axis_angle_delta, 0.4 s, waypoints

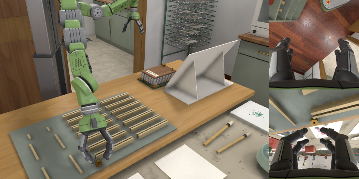R 268 -863 61, 19 -52 -83, 94 33 0, 34, tips 18 -25 147, 18 25 147, -18 25 146, -18 -25 146. L 438 353 169, 0 0 -100, -94 33 0, 126, tips 19 74 147, 18 -74 147, -18 -74 147, -18 74 147. Base. Camera 352 -1447 651, 5 87 -49, 100 -5 2

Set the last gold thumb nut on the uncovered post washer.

right position: 0.0 0.2 -2.6; rotation: 0.91 -0.41 -0.02 0.4; gripper: 3.4; index: 0.0 0.0 0.0; middle: 0.0 0.0 0.0; ring: 0.0 0.0 0.0
left position: 0.0 0.0 0.0; rotation: 0.13 0.01 -0.99 0.7; thumb: 0.0 -0.1 0.0; index: 0.0 0.0 0.0; middle: 0.0 0.1 0.0; ring: 0.0 0.0 0.0
base: 0.0 0.0 0.0
